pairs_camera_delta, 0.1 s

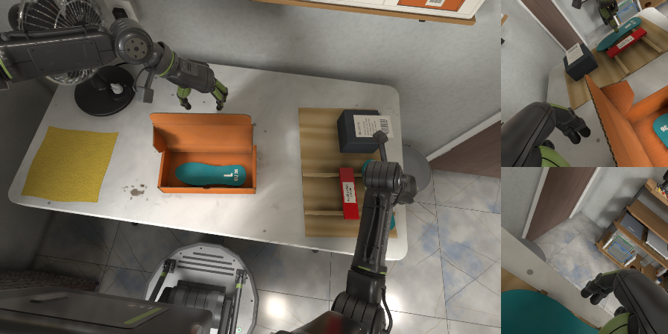R 384 59 767, -2 27 96, 100 1 1, 84, tips 15 -3 124, 24 96 125, 6 96 125, -10 41 66, -21 39 59. L -118 -158 679, -2 35 94, -99 8 -6, 62, tips 15 -8 124, 24 -86 125, 6 -86 126, -10 -40 66, -21 -40 60. Base. Camera 809, 1 -35 -94

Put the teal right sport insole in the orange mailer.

R: position x=+0 y=+1 z=+5 grip=+1 thumb thumb_x=+0 thumb_y=+0 thumb_z=+0 index index_x=+0 index_y=+0 index_z=+0 middle middle_x=+0 middle_y=+0 middle_z=+0 ring ring_x=+0 ring_y=+0 ring_z=+0 little little_x=+1 little_y=+0 little_z=-1 | L: position x=+0 y=+0 z=+0 rotation rx=+0.0 ry=+0.0 rz=+0.0 grip=+1 index index_x=+0 index_y=+0 index_z=+0 middle middle_x=+0 middle_y=+0 middle_z=+0 ring ring_x=+0 ring_y=+0 ring_z=-1 little little_x=+0 little_y=+0 little_z=+0 | base forward=+0 left=+0 turn_left=+0.0
